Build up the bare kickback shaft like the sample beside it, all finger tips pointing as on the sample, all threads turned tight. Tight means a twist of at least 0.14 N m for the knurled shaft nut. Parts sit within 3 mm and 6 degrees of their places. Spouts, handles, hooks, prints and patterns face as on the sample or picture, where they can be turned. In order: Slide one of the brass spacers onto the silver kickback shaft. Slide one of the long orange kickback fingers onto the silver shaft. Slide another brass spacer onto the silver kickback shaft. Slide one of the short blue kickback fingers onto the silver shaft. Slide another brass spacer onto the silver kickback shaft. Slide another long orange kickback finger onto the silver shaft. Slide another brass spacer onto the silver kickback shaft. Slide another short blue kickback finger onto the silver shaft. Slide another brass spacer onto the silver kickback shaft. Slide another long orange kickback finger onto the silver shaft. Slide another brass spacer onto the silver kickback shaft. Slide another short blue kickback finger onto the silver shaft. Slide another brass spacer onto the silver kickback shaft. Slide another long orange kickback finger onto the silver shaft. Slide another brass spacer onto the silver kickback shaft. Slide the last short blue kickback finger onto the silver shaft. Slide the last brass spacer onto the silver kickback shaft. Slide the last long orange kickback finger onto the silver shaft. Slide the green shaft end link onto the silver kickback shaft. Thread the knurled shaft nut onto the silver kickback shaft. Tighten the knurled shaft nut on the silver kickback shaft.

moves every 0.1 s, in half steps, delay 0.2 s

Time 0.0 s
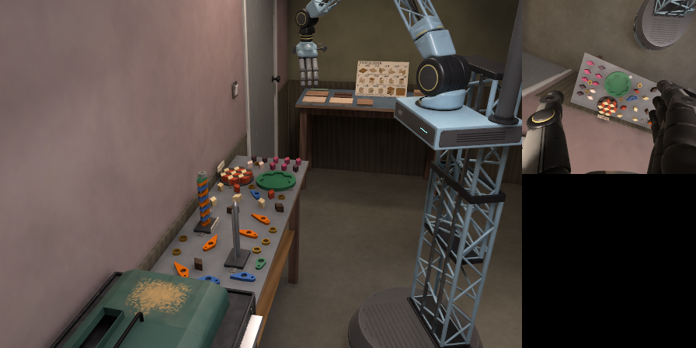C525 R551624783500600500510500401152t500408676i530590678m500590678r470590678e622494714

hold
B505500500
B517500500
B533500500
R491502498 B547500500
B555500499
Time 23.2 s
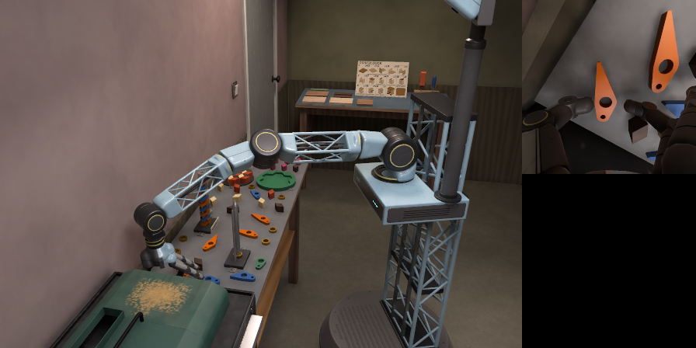C525 R410748555504600501591495540047t500464658i530625657m500534660r470625657e499647618

R500500500
hold
Rt500501500m500498500
R499502498t500504500m500495500
hold
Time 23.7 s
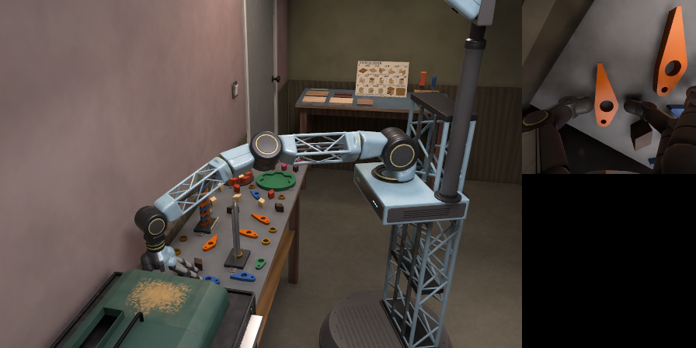C525 R410750555504600502591496541047t500464658i530625657m500534660r470625657e499648617

R499502498m500495500
Rt500501500m500495500
R500502500m500495500
Rm500499500
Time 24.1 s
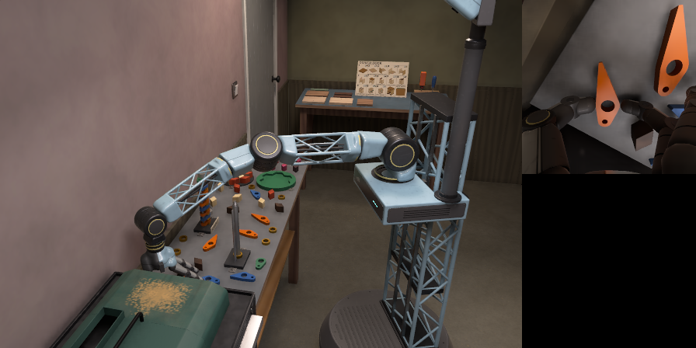C525 R410750555504600502591496541038t500467658i530625657m500528660r470625656e499649617

Rt500507498i500497503m500491496r500496503
Rt500514494i500493506m500481490r500493506
Rt500518492i500493506m500474485r500493506
R500498500i500492506m500475486r500492506
R503484503t500518492i500492506m500474486r500492506
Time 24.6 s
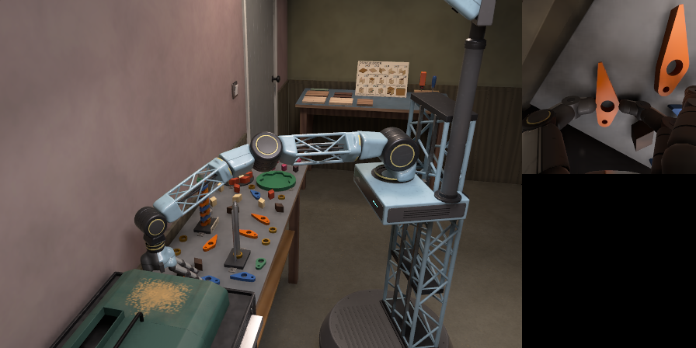C525 R410750555504600502591496541033t500469657i530622659m500525659r470623658e499649617

R510466506499504502500i500492506e497466530
R524442512501510502500i500492505r500492506e501438551
R542426520501516502500i500492505r500492505e504410563
R558412524501520502500i500492505r500492505e512388569
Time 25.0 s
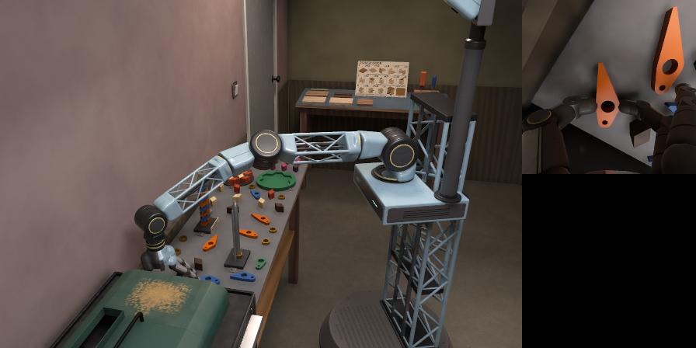C525 R411748555504600501592496540031t500470657i530612667m500525659r470615664e499646619

R570414531502522499500i500492505r500492505
R574410530502524499500r500492505
R574412530502526499500r500492504
R574412530501526498500i500499500r500492504
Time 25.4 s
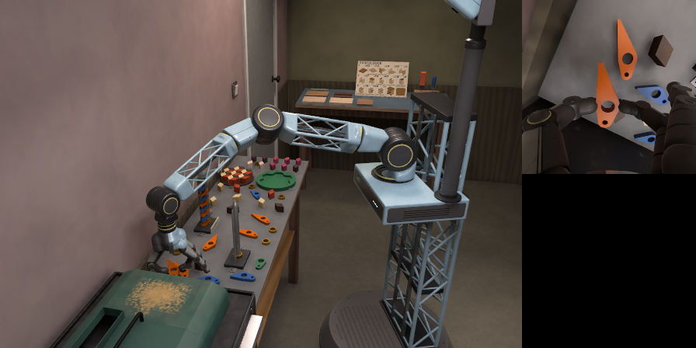C525 R422732560502600502596498528031t500470657i530602673m500525659r470606670e501625633

R574414530501526498500
R575414534501524498500i500499500r500496502
R574414538501522498500i500497501e551412546
R572416545501520498500e556416549
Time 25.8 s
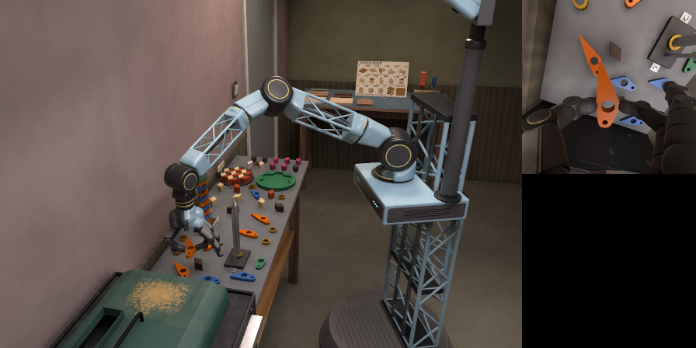C525 R437715566501600503600498510031t500470657i530599675m500525659r470597675e510603643

R567418551501516498500i500497501e560420548
R565420557499512498500
R560422563499510498500
R555430568498506499500
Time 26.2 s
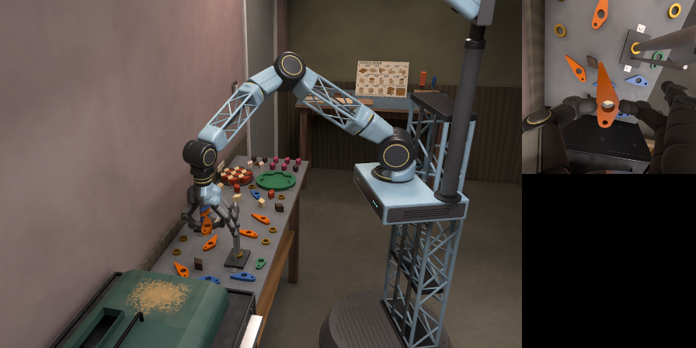C525 R451698576501600503600499495031t500470657i530596676m500525659r470595676e522584653

R551440567498504499500
R542460559
R533478541498502499500
R518492520
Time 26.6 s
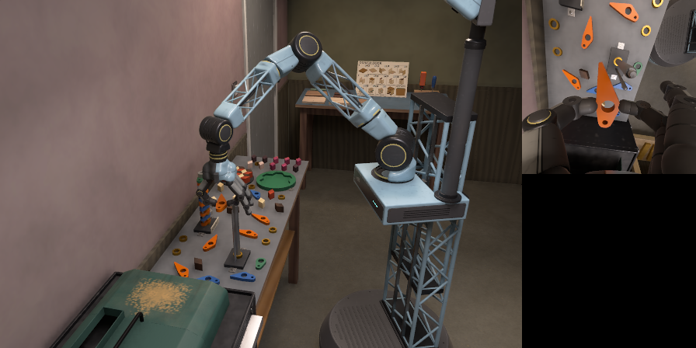C525 R463684589501600502600499491031t500470657i530595676m500525659r470595676e537569664

hold
R500498500
hold
R503500503
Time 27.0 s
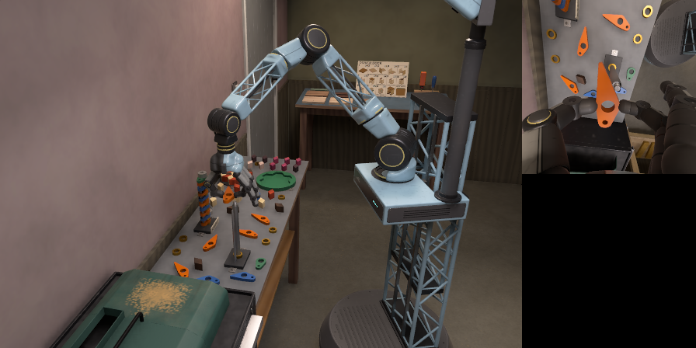C525 R468682595501600501599499490031t500470657i530595676m500525659r470595676e543565668

R516502512502502499500
R528508522501504498500
R528516520
R516522512
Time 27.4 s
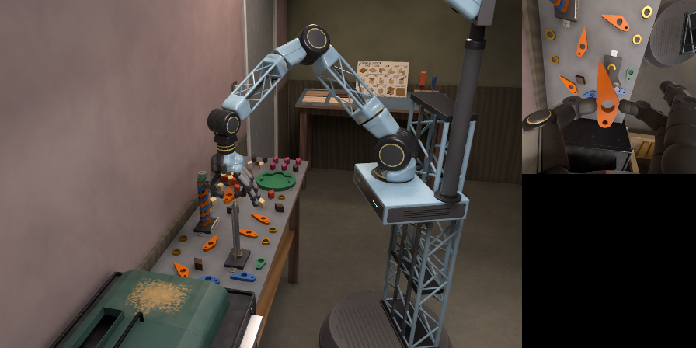C525 R470683596502600502599498489031t500470657i530595676m500525659r470595676e544564669

R505526505
R500524500
R500522500
R500522500498502501500
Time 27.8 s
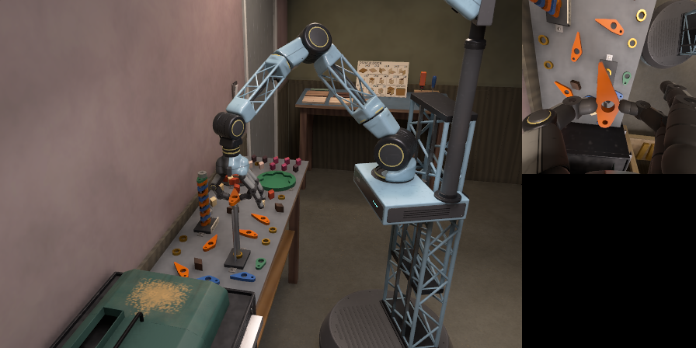C525 R473687598503600502599498488031t500470657i530595676m500525659r470595676e544565670

R501522502496502501500
R501522502492500502500e493514522
R500524500484500502500
R501526502476500502500
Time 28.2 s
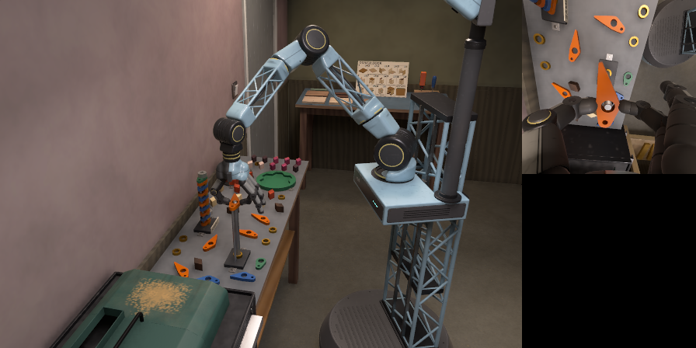C525 R473692598503600500599498487031t500470657i530595676m500525659r470595676e542566670

R501530502468500504500
R501536502462500506500
R501538502458500507500
R501536502458500505500
